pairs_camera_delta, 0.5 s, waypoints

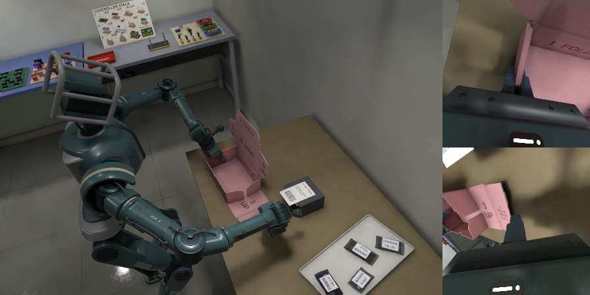R 166 280 1251, -9 35 93, 41 87 -28, 0. L 6 47 1555, 49 51 71, 40 59 -70, 9. Base. Camera 1113, -12 -73 -67

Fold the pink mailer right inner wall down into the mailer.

R: position x=+1 y=+15 z=+27 rotation rx=+0.0 ry=+0.3 rz=+0.1 grip=+1 | L: position x=+0 y=+2 z=+2 rotation rx=+0.5 ry=+0.2 rz=-0.3 grip=-9
